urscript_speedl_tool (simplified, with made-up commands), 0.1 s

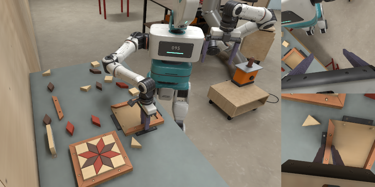R 56 771 715, 3 100 1, -44 0 90, 29. L 415 485 916, 0 100 0, 100 0 -9, 128. Base. Camera 1657, 3 62 79, 100 -4 0

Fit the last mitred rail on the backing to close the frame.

right: speedl(in_tool([-0.003, 0.001, -0.079, 0.00, 0.00, 0.00]), a=5)
right: rq_move(198)
left: speedl(in_tool([0.000, 0.000, 0.000, 0.00, 0.00, 0.00]), a=5)
left: rq_move(0)
set_base([0.000, 0.000, 0.00])
